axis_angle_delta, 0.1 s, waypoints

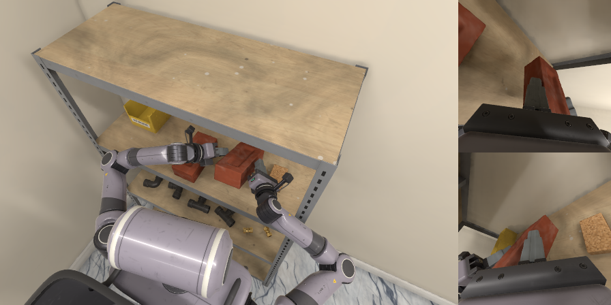R 497 -35 1212, 84 49 -24, 25 -74 -63, 0. L 497 104 1200, 71 -44 -56, 9 -72 69, 0. Camera -19 -184 2004, 52 27 -81, 45 -89 -1

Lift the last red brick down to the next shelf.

right position: 0.1 0.7 -6.1; rotation: 0.44 0.03 0.90 3.7
left position: 0.1 -2.6 -5.6; rotation: -0.69 -0.04 -0.72 5.6
